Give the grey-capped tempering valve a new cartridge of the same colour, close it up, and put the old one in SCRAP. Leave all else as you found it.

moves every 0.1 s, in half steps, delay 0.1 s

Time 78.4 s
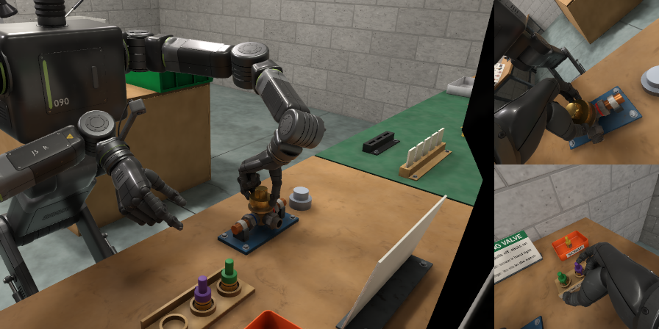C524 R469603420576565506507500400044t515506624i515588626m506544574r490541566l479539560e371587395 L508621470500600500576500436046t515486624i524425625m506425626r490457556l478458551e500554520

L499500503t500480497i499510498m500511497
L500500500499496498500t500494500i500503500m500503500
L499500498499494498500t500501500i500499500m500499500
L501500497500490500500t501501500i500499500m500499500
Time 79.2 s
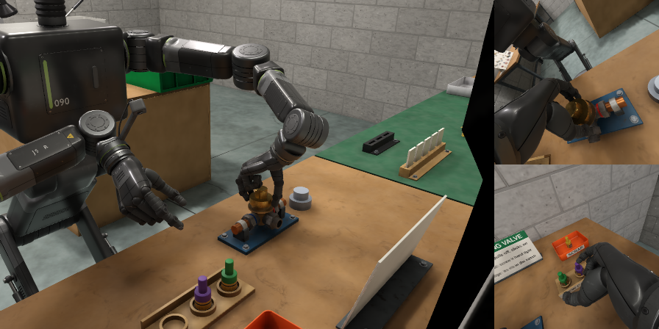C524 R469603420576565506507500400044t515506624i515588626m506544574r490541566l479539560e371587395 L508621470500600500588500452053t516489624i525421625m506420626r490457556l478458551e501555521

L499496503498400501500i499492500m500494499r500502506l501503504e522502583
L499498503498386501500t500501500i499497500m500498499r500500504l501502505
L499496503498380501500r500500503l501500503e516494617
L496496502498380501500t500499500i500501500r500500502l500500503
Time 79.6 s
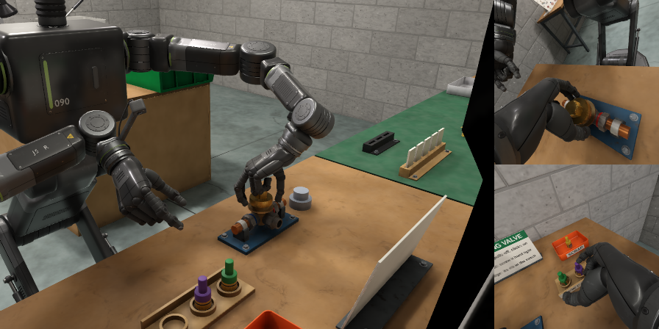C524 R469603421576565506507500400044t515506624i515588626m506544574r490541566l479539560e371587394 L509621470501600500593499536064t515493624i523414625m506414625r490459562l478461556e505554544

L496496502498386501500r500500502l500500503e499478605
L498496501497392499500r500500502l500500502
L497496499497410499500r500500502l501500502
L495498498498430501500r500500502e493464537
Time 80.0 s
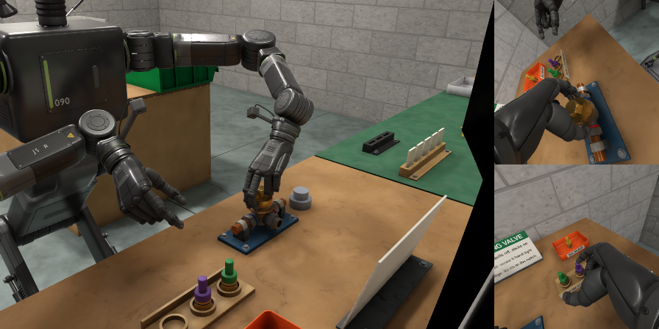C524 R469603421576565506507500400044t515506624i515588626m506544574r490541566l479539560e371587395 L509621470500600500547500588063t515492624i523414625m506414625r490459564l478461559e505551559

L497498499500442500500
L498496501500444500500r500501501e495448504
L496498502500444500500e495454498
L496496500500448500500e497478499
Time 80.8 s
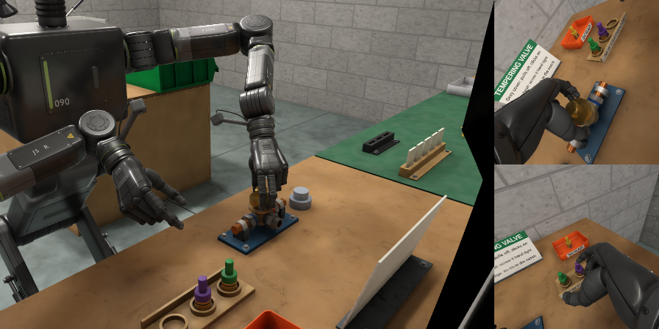C524 R469603421576565506507500400044t515506624i515588626m506544574r490541566l479539560e371587394 L508621470500600500469500595063t515492624i523414625m506414625r490460566l479461560e504542565

L499494498499422498500
L499496498500412500500
L499496498498400501500
L497498499500388500500
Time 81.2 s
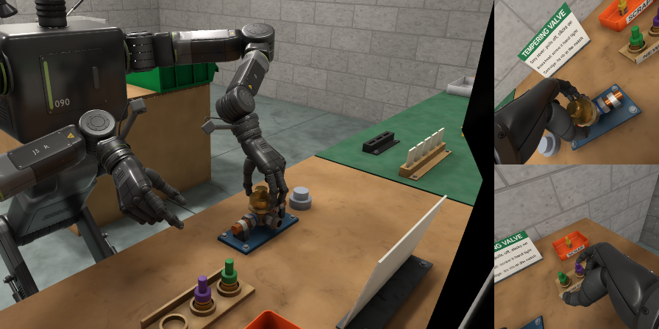C524 R469603421576565506507500400044t515506624i515588626m506544574r490541566l479539560e371587394 L509620470500600500421500562063t515492624i523414625m506414625r490460566l479461560e505547561

L497498499500380500500e501512391
L497498499500378500500
L497498499502380499500e488520395
L495502503503378501500e482506398
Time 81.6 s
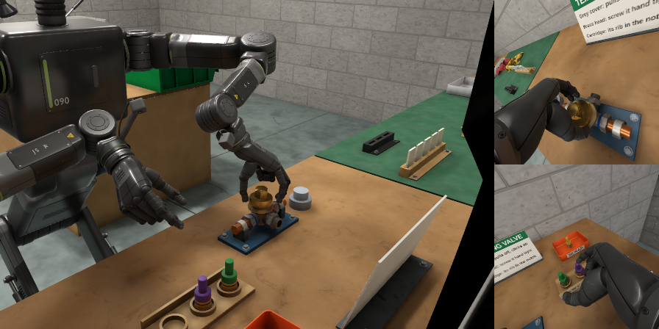C524 R469603421576565506507500400044t515506624i515588626m506544574r490541566l479539560e371587395 L509620470500600498402500479063t515492624i523414625m506414625r490460566l479461560e505550541

L495498503503380501500e476466407
L496496500501384502500e470446414
L497494499500422500500e478462444
hold
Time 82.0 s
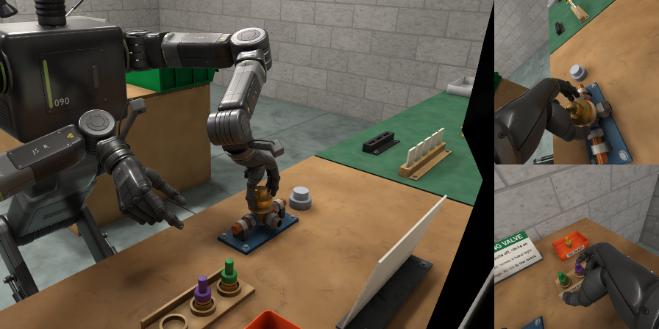C524 R469603420576564506507500400044t515506624i515588626m506544574r490541566l479539560e371587395 L508620469501600500453500412063t515492624i524414625m506414625r490460566l479461560e499544519

R499498503
L499498503500500500500
hold
Lt500498500i500502500m500502500
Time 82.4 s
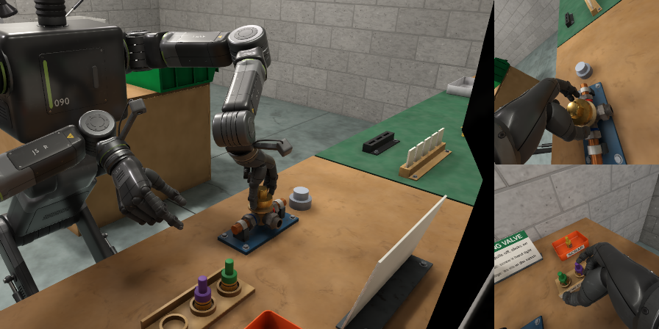C524 R469603421576565506507500400044t515506624i515588626m506544574r490541566l479539560e371587395 L508620470501600500455500411063t515492624i524414625m506414625r490460566l479461560e499544519

Lt500495500i500505500m500505500
Li500505500
L498498501500502500500t500496500i500505500m500505500
Lt500496500i500505500m500505500
L498498501500502500500t500496500i500505500m500505500
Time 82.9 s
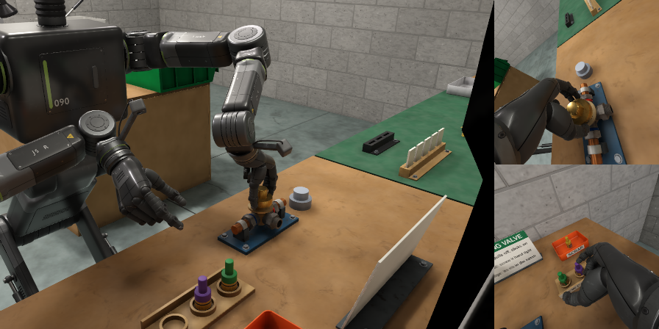C524 R469603421576565506507500400044t515506624i515588626m506544574r490541566l479539560e371587395 L508620469500600500454500411052t515487624i523420625m506420625r490460566l479461560e499544519

Lt500501500i500501500m500505500
L499498503500504500500t500496500i500502500m500502500
L498498501500510500500t500485498i499507499m500506498r500499498l500500498
L500498500500518500500t501474495i499512498m500510497r500500497
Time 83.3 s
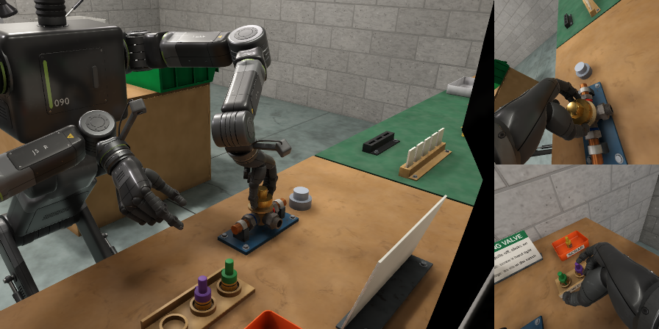C524 R469603421576565506507500400044t515506624i515588626m506544574r490541566l479539560e371587395 L508620470500600500452500412050t516487625i524422625m506423625r490460566l479461560e499544519

L500498500500530500500t501472494i499513498m500512497l501500497
L499496503500552500500t502472493i499515497m500514496r500500497e506480522
L499496503500574500500r500500497l501499497
L501498502500594500500e512470554
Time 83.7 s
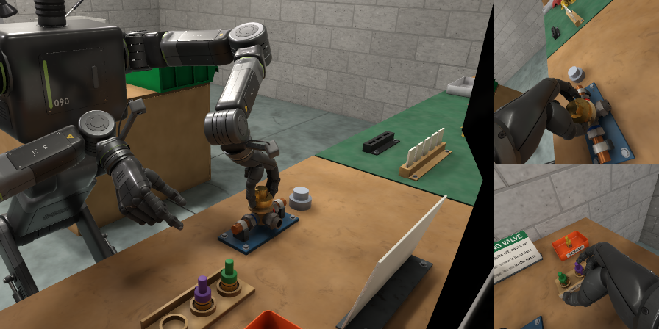C524 R469603420576564506507500400044t515506624i515588626m506544574r490541566l479539560e371587395 L508620470500600500428500431046t516484624i524423625m506423625r490460562l479461557e501541524

Re501504502 L501498502500610500500r500500497l500500498
L501498502500616500500m500513497l500500498e515474586
L498498501500618500500
L498498501500620500500i498514498r500499498l500499498e512510614
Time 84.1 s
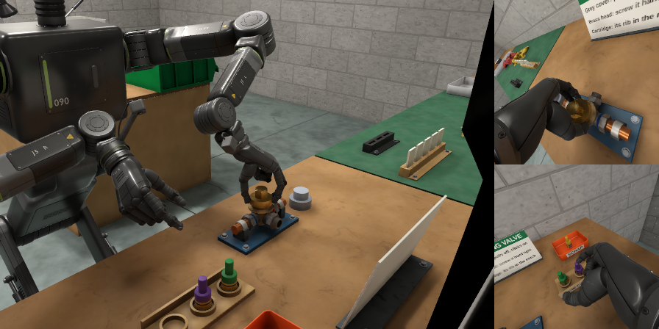C524 R469603421576565506507501400044t515506624i515588626m506544574r490541566l479539560e371588395 L508621470500600500400500494046t516485624i524423625m506424625r490460560l479460554e503536536

L498498501500618500500
L499498503498608501500
L498498501498598501500t501472494r500499498l500499499e492488562
L498500501500584500500
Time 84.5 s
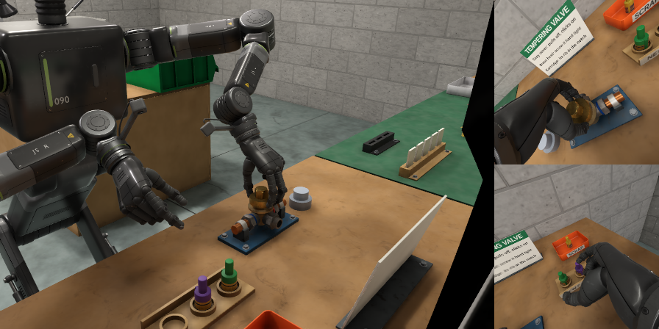C524 R469603421576565506507500400044t515506624i515588626m506544574r490541566l479539560e371587395 L508620470500600500430500572046t516484624i524422625m505423625r490459558l479459552e504538558

L498498501500564500500
L498498501500548500500t500473494i499516497m501514496r499498499l500499499e493466490
L498500501500540500500e496476487
L498498501500540500500e501504497
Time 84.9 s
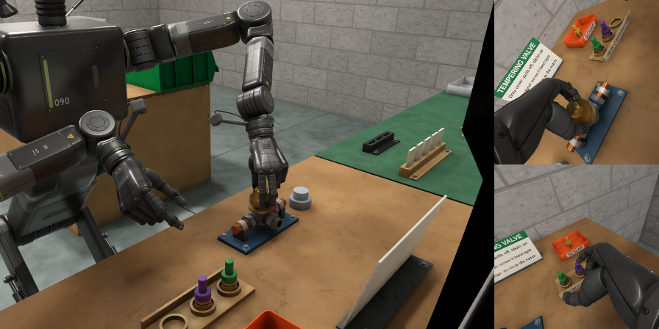C524 R469603421576565506507500400044t515506624i515588626m506544574r490541566l479539560e371588395 L508620470500600500477501597046t516484624i524423625m506423625r490458556l478458551e502531560

L498498501502542499500e507538514
L498500501502546499500e510566526
L498500501500554500500e509582523
L499498503500560500500
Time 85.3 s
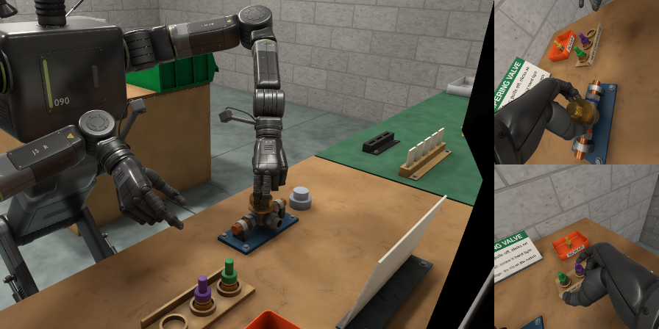C524 R469603421576565506507500400044t515506624i515588626m506544574r490541566l479539560e371588395 L509621469501600500509500600046t515484624i525423625m506423625r490457556l478458551e504542564

L497498504500564500500
L496498502500574500500
L499498503502592499500
L499498503502608499500t503472493i498514497e506526411
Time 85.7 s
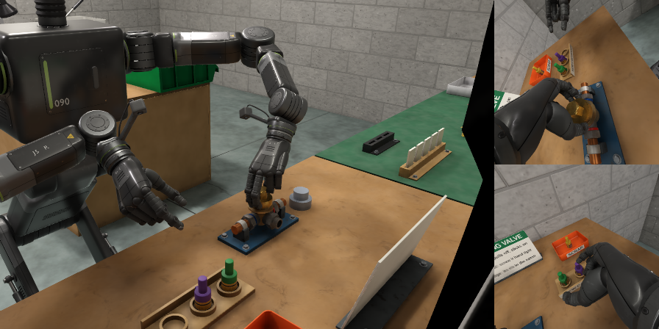C524 R469603420576565506507500400044t515506624i515588626m506544574r490541566l479539560e371588395 L508621469500600500549500587046t515484624i525423625m506423625r490457556l478458551e505550561

L498500501500618500500
L498498501499620498500e493510384
L499498503501620497500
L499498503503620496500e478498389
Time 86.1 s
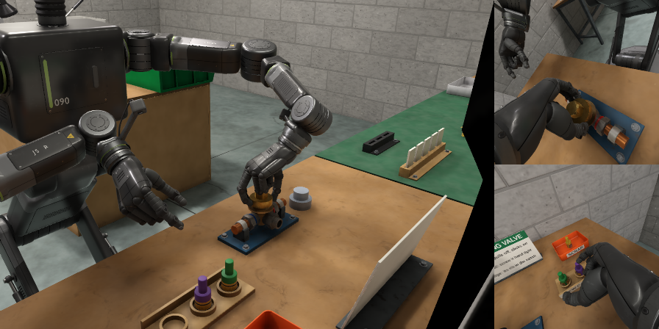C524 R469603421576565506507500400044t515506624i515588626m506544574r490541566l479539560e371587395 L508621469500600499599500512046t515484624i524423625m506423625r490457556l478458551e504555534

L499498503502622499500
L499498503502602499500
L499498503502556499500e486492462
hold
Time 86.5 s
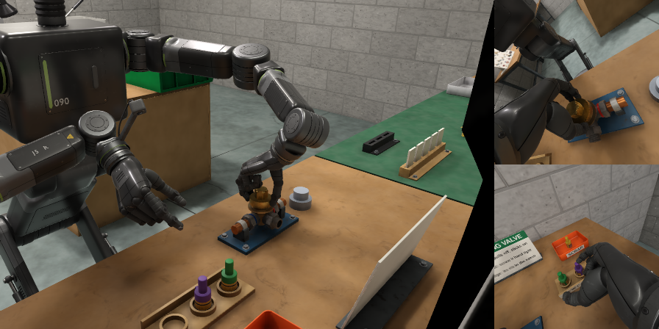C524 R469603420576564506507500400044t515506624i515588626m506544574r490541566l479539560e371587395 L508621469500600499579500438046t515484624i524423625m506423625r490457556l478458551e500554520

hold
hold
Lt502483497i498509499m500509498
Lt500497500i500502500m500502500
L499498503499496498500t500501500i500499500m500499500
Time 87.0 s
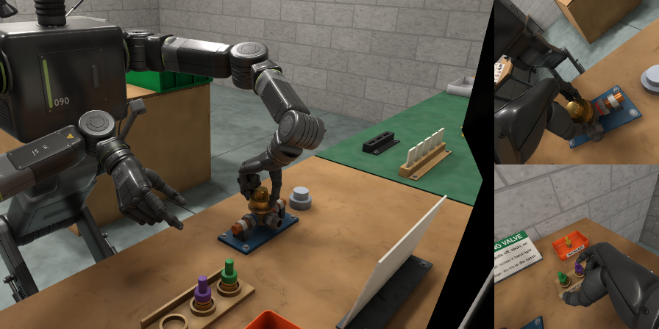C524 R469603420576564506507500400044t515506624i515588626m506544574r490541566l479539560e371587395 L508621469500600500577500436046t515484624i524423625m506423625r490457556l478458551e500554519

L499498503499492498500t500501500i500498500m500498500
L500498500500482500500t500501500i500498500m500498500
L498498501500468500500t501502500i500498500m500498500
L498498501498444501500t501507500i500493500m500493500r500502502l500501502
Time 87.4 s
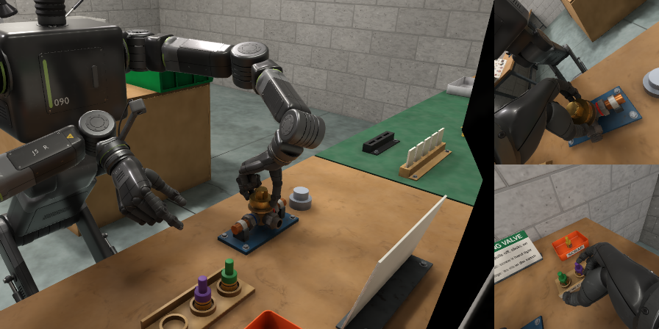C524 R469603421576565506507500400044t515506624i515588626m506544574r490541566l479539560e371587395 L508621469500600500583500444052t515487624i524420625m506420625r490457556l478458551e500554521

L498498501498420501500t500506500m500493500r500501504e518504556
L499498503500400500500t500504500i499496500m500496500r500502507l501502505
L499498503500388500500r500501506l501503504e520496601
L496498502498380501500t500499500r500500504l501502505
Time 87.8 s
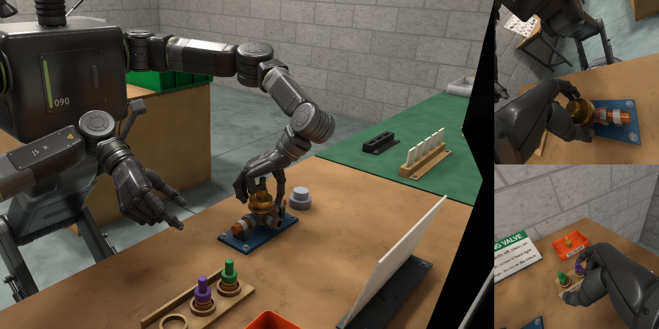C524 R469603421576565506507500400044t515506624i515588626m506544574r490541566l479539560e371588395 L509621469501600500600499492064t515493624i524414625m506414625r490459559l478459553e504555531

L496496502498382501500r500500502l500501504e507486616
L498496501497386499500r500500502l500500502
L497496499497390499500r500500502l500500502
L496496500497408499500r500500502e492468566
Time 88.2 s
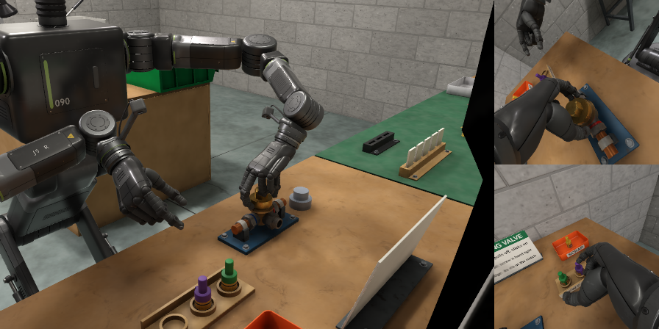C524 R469603421576565506507500400044t515506624i515588626m506544574r490541566l479539560e371588395 L509621470501600501570499571063t515492624i523414625m506415625r490459564l478461559e506552555

L496496500497428499500
L496498497498440501500r500501501e495458513
L497498499498444501500
L498496501500446500500
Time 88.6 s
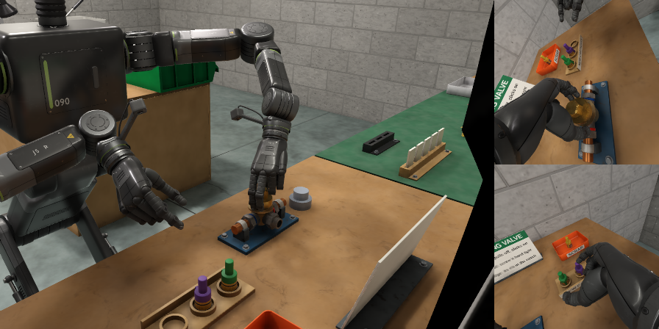C524 R469603421576565506507500400044t515506624i515588626m506544574r490541566l479539560e371588395 L509621470500600500520500598063t515492624i523414625m506415625r490459566l478461560e504545564

L496496502500448500500e497476499
L496498500500450500500e502506508
Re500500500 L497500499500448500500e503530510
L500498500500448500500e503542510
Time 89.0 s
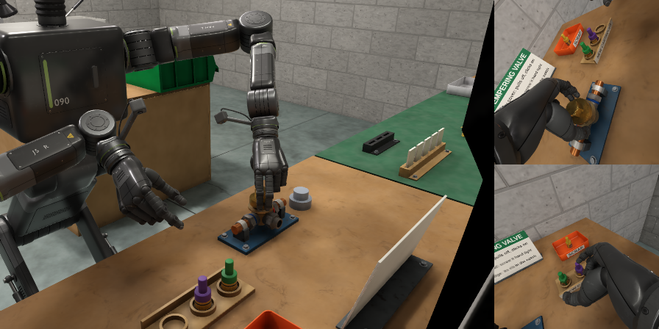C524 R469603421576565506507500400044t515506624i515588626m506544574r490541566l479539560e371588395 L508621470500600500477500597063t515492624i523414625m506415625r490460566l478461560e504542565

L500496500500438500500e504546498
L498496501499420498500
L497496499499404498500
L498496496499392498500e510514420
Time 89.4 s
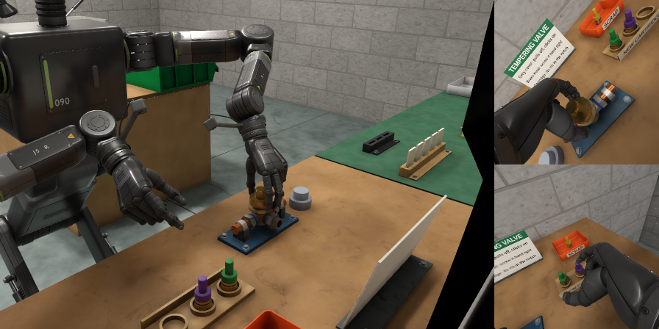C524 R469603421576565506507500400044t515506624i515588626m506544574r490541566l479539560e371588395 L508621470500600500433500574063t515492624i523414625m506415625r490460566l478461560e505550561

L498498496500382500500
L497496499500378500500e500514389
L498498501500380500500
L496498502502380499500e487516398
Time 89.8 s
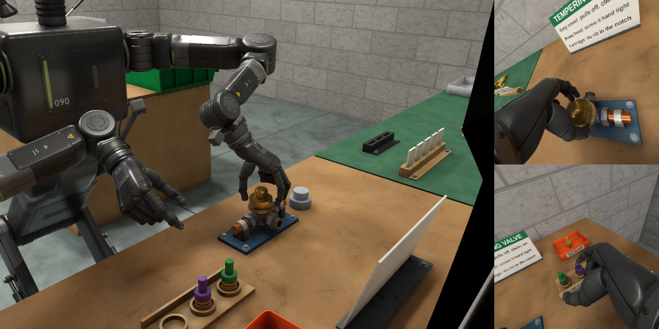C524 R469603420576565506507500400044t515506624i515588626m506544574r490541566l479539560e371587395 L509621470500600499400500497063t515492624i523414625m506415625r490460566l478461560e505553540

L494500501503380501500e481486400
L496498500503380501500e475452401
L497496499500390500500e473444415
L500494500500432500500
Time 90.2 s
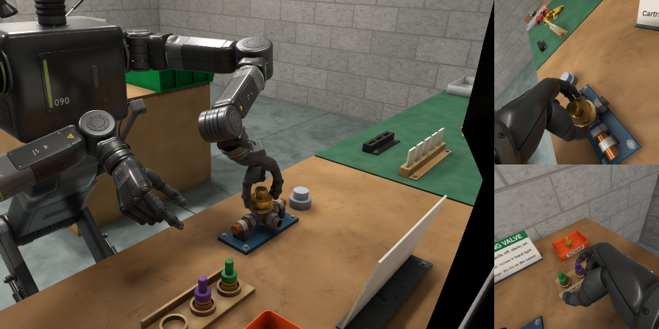C524 R469603421576565506507500400044t515506624i515588626m506544574r490541566l479539560e371588395 L508621470500600500438500421062t515492624i523414625m506415625r490460566l478461560e500547521

L500494500500476500500e492486484
hold
hold
Lt500497500i500504500m500503500
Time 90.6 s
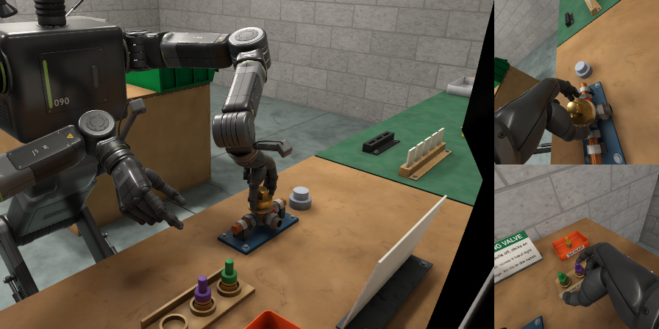C524 R469603421576564506507500400044t515506624i515588626m506544574r490541566l479539560e371587395 L508621470501600500455500411062t515492624i523414625m506415625r490460566l478461560e499545519

Lt500495500i500505500m500505500
L498498501500502500500i500505500m500505500
Lt500496500i500505500m500505500
L499496503500502500500t500496500i500505500m500505500
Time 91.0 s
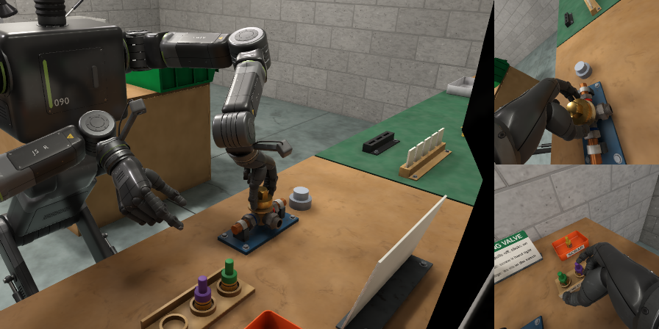C524 R469603420576565506507500400044t515506624i515588626m506544574r490541566l479539560e371587395 L508621469500600500454500411053t515488624i523419625m506419625r490460566l478461560e499545519

L499496503500502500500t500496500i500505500m500505500
L498498501500504500500t499500500i501500500m500501500
L498498501500510500500t500489499i500504500m500504499r500500498l501500499
L498498501500520500500t501479497i499509499m500509498r500500497l501500497
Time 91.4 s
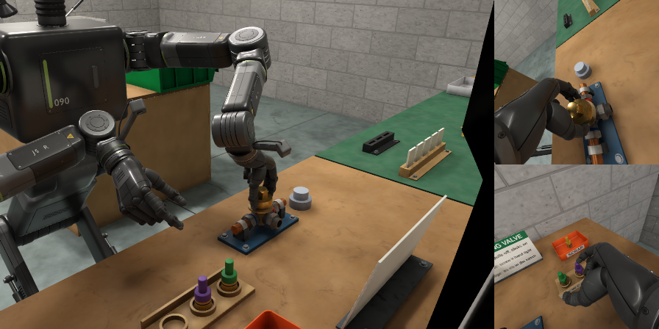C524 R469603421576565506507500400044t515506624i515588626m506544574r490541566l479539560e371587395 L508621470500600500453500412050t515487625i524422625m506422626r490460566l478461560e500545519

L498498501500532500500t502472494i498513498m500513496
L501498502500552500500r500500497
L501498502500576500500t501472493i499515497m500515495r500500497l501499497e509478533
L501498502500598500500m500515496
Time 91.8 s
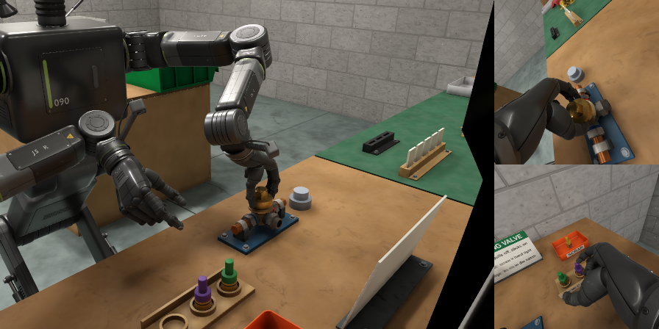C524 R469603420576564506507500400044t515506624i515588626m506544574r490541566l479539560e371587395 L508621469500600500433500426047t516484624i523423625m506423625r490460563l479461557e501543522

L501498502500612500500r500500497e515470573
L499498503500618500500r500499497l500500498
L498498501500620500500
L498498501500620500500r500499497l500500498
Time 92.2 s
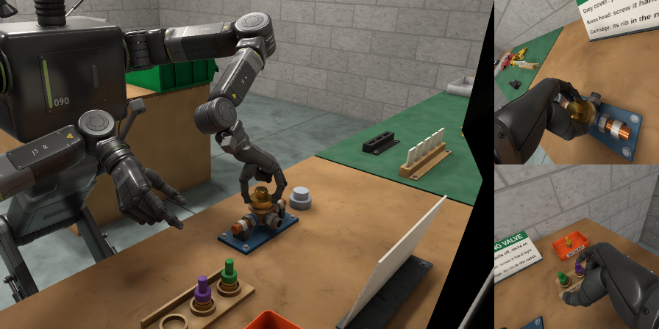C524 R469603421576564506507500400044t515506624i515588626m506544574r490541566l479539560e371587395 L508621469500600500400500507046t516485624i524424625m506423625r490460559l479460554e504538542

L499498503500618500500
L499498503499606498500
L499500503500594500500r500499499l500499499
L497500504501582502500e492480530
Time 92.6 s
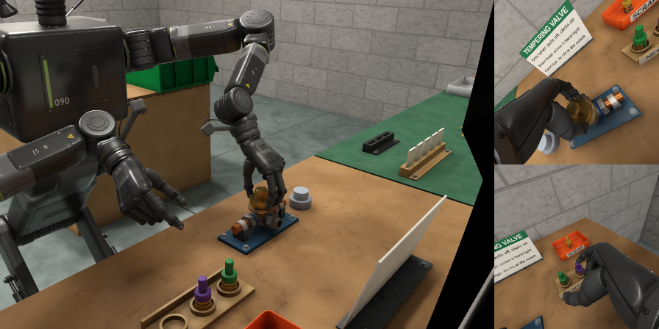C524 R469603421576565506507500400044t515506624i515588626m506544574r490541566l479539560e371587395 L508621470501600500438500578046t516484624i524423625m506423625r490459557l479460552e504537560

L499500503499564503500
L498500501498548501500r499499499l500499499e494468492
L499498503500540500500e497482493
L499498503501540502500e502512504
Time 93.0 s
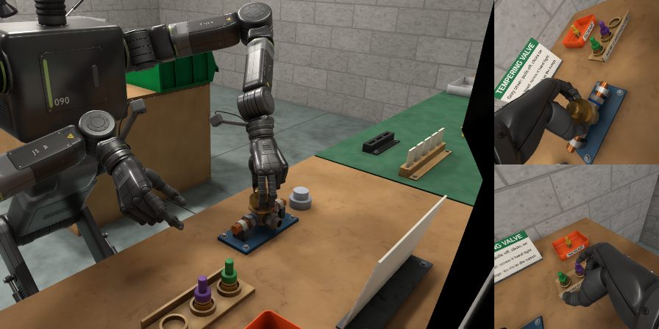C524 R469603421576565506507500400044t515506624i515588626m506544574r490541566l479539560e371587395 L508621469501600500475501597046t515484624i524423625m506423625r490458557l478459551e503533561

L500500500501540502500e506538517
Re500500500 L498500501500546500500e507562519
L499498503500556500500
L499498503500562500500
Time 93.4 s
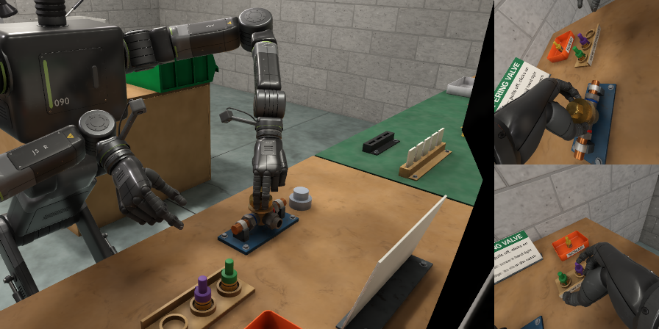C524 R469603421576565506507500400044t515506624i515588626m506544574r490541566l479539560e371588395 L508621470500600500510500599046t515484624i524423625m506423625r490458556l478458551e504543564

L498498501500564500500
L498498501502578499500
L498500501502596499500e507530432
L498500501500610500500
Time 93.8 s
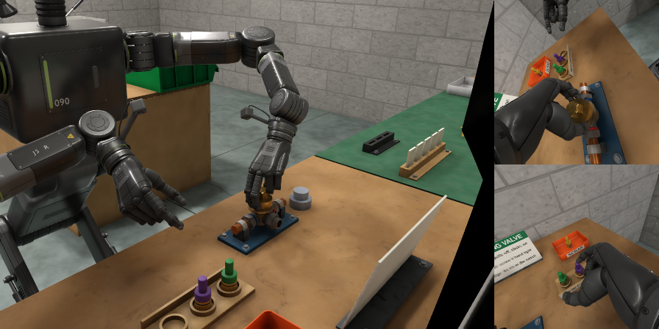C524 R469603421576565506507500400044t515506624i515588626m506544574r490541566l479539560e371588395 L508621470500600500552500586046t515484624i524423625m506423625r490458556l478458551e505550560

L498498501500618500500e499520392
L498498501501620497500
L498498501501620497500e483504382
L498498501502620499500
